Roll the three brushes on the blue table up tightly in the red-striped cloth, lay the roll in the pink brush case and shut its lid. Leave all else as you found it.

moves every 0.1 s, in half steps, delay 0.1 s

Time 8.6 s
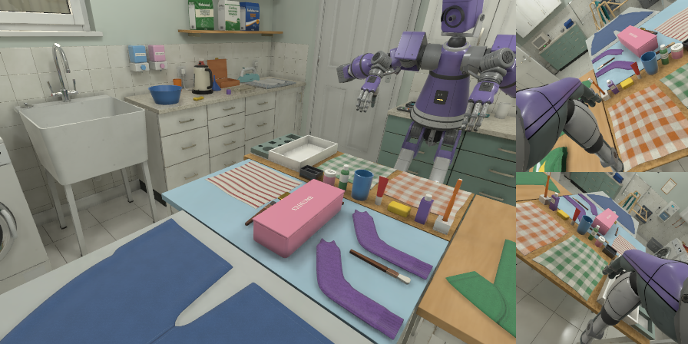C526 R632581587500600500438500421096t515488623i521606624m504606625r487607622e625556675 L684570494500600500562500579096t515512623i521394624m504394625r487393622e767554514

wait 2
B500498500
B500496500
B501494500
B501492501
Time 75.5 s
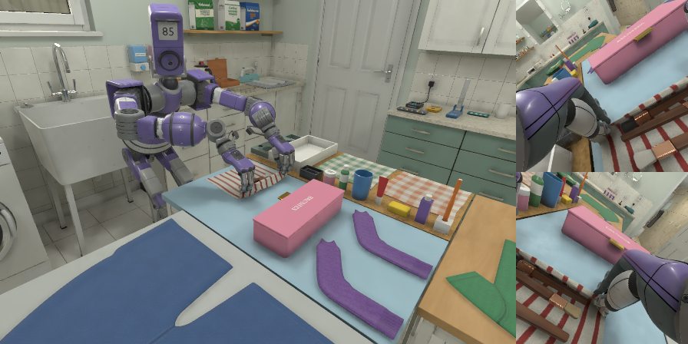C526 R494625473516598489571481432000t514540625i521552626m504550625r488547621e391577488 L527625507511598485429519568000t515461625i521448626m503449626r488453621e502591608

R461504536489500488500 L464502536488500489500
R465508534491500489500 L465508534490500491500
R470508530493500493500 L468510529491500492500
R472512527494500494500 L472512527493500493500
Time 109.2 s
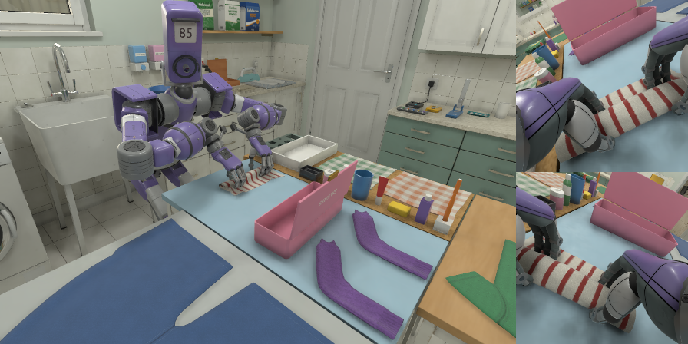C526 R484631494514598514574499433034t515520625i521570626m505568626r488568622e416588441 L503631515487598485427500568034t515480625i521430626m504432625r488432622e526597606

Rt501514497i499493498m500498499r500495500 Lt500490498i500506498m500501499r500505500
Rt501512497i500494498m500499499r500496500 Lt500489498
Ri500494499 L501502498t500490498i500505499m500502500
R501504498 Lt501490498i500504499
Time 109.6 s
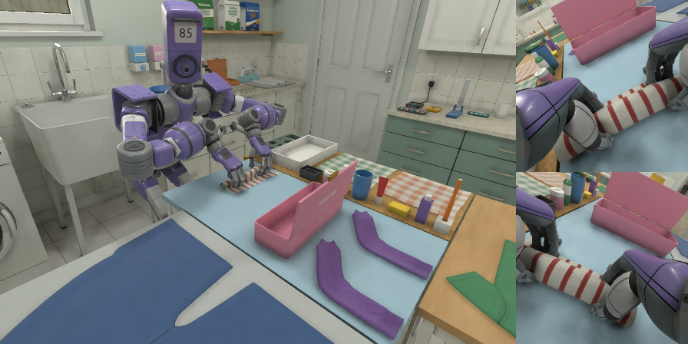C526 R484632494514598514574500433020t515529624i521564625m505565625r488561622e416588441 L503632515487598485427500568024t515474624i521436625m504434624r488437622e526597606

R502504497 L504504498t501491498i500504499m500502500r500501500
L504504498m500502500r500502500
R502502497 L504504498t500494499i499504499
Rt500505499i500497499m500499500 Lt500496500m500502500r500502500e503492499
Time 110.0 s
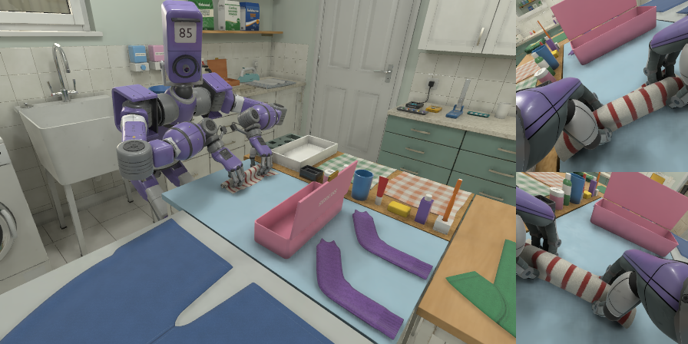C526 R484632494514598514574500433016t516532623i521562625m505564624r488559621e416588441 L504632514487598485427500568014t516467622i521439624m504436624r488439622e526597606

R504502498t500506499 L504500498t500496500i500503500
Rt500506499i500496499m500498500 Lt500495499i500504500m500502500r500502500
R504502498t500507498i500496499r500499500 L504502498t500494499m500502500r500502500
Li500505499m500503500r500502500
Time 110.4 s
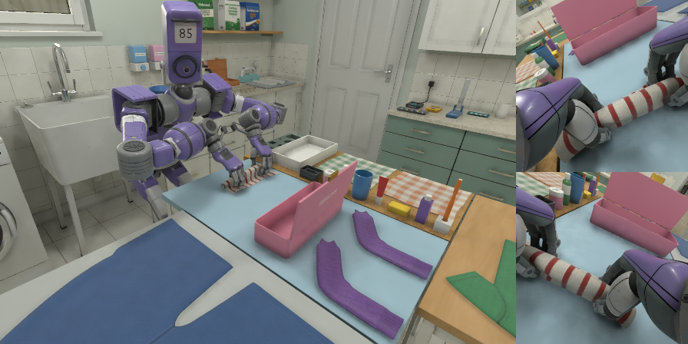C526 R485632493514598514574500432011t516535623i521561624m505562624r488560622e416589441 L504632514487598485427500568012t517466623i521440625m504438624r488441622e527596605

R502502497i500496499m500499500e498494499 L502502497r500502500
Re498494499 Lt499493498i500505499m500502500r500503500
L502502497i500506499m500502500
R501502498r500499500
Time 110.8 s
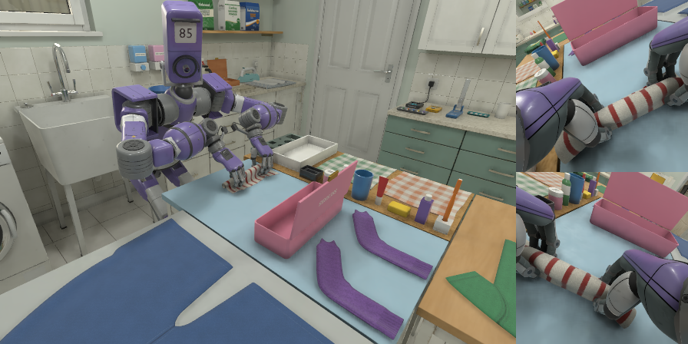C526 R485632493514598515574500432011t516536622i521561624m505562624r488559622e416588441 L505632514487598485427500568010t517466623i521441625m504441624r488443622e527596605

hold
R501500498 L501500498t499494499i499504499r500503499
R501496498498500499500 L501496498498500499500t499496499i499503499
R501490498497500498500i499495499 L501492498497500498500t499497499i500502499
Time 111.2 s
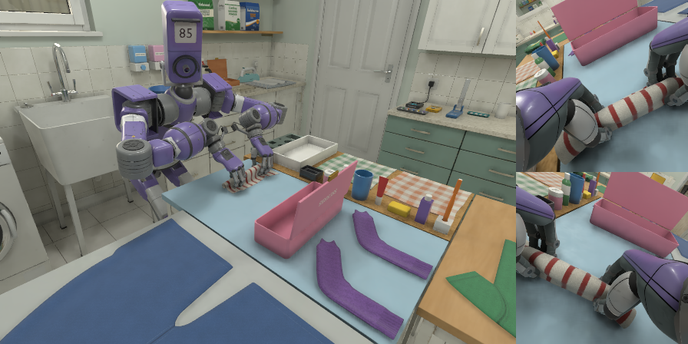C526 R485632493514598515574500433011t516536622i521561624m505562624r488558622e416588441 L505631514487598485427500568010t516467624i521441625m504442625r488444622e527596605

R500484500498500496500m500499500 L500486500495500497500t499498500m500500501
R499480502496500495500 L499480502496500495500t499499500i500501500
R500472500496500495500t500506499m500498500 L500472500496500495500m500499500
R504462498496500495500r500499500 L502462497496500495500
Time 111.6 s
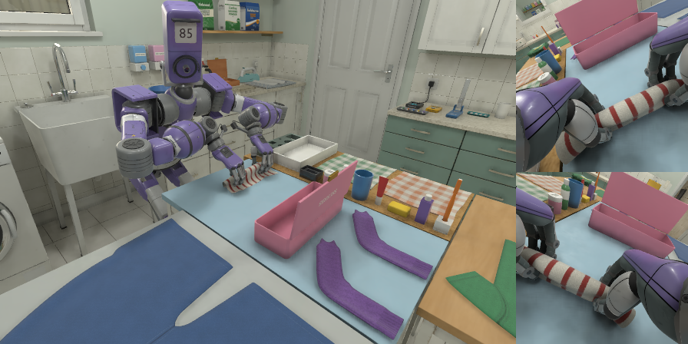C526 R485628492517598512574496433010t516535623i521561625m505562625r488558622e416586441 L505628514489598483427504568011t516468624i521442625m504442625r487444622e527595605

R510450492i500495499 L508450491r500503500
R516440487498500499500t500507498i500494498m500497499r500498500e504460498 L516442484498500499500
R521436480e501454498 L522436481
R525434478498500499500t500506498e502454501 L525432478t500498500
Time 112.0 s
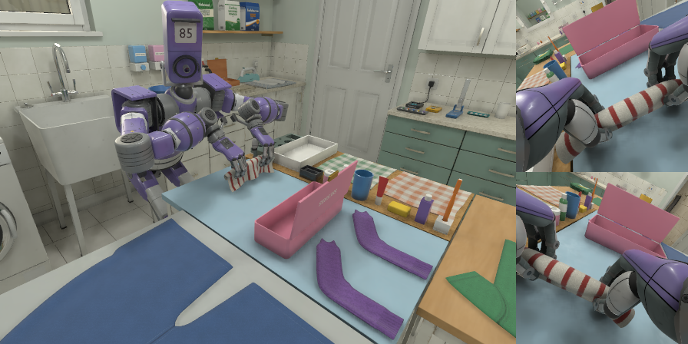C526 R488617490518598510574493433010t516535623i521560625m505561625r488558622e417579440 L507618511491598481427507568012t515469624i521442625m504441625r487445623e528590602

R521442480t500505499i500495499e500468500 L521442480
R513460487m500498499e500480500 L515460486t500498500
R507476493 L508476491
Rt500505499i500496499r500498500
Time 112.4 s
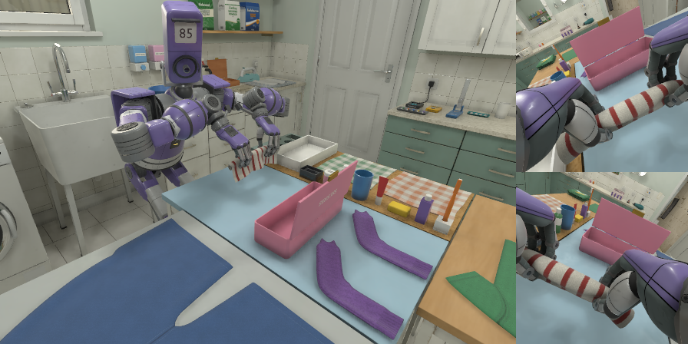C526 R491607487519598510573493433010t516535624i521560625m504561625r488557622e417573440 L511607508491598481427507568013t515469625i521442625m504441625r487445623e530585598

Rt500503499i500497499m500499500 Lm500501500
Rt500502499
Rt500501500i500498500
Rt500501500i500499500
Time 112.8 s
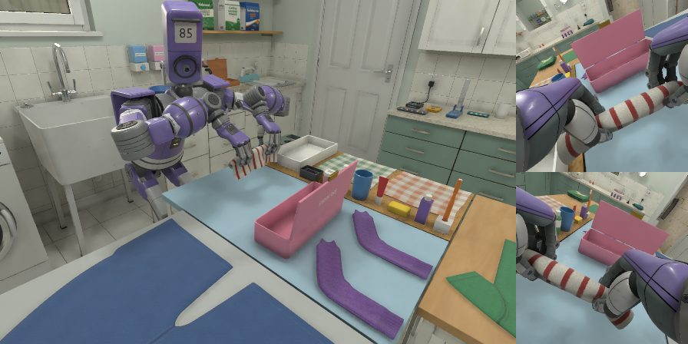C526 R492606487519598510574493433011t516534624i521559625m504560625r488556622e417573440 L511606508491598481427507568013t515470625i521442625m504442625r487445623e530585598

Rt500501500
Rr500499499
R501500498t500501500
R504500491 L506500492
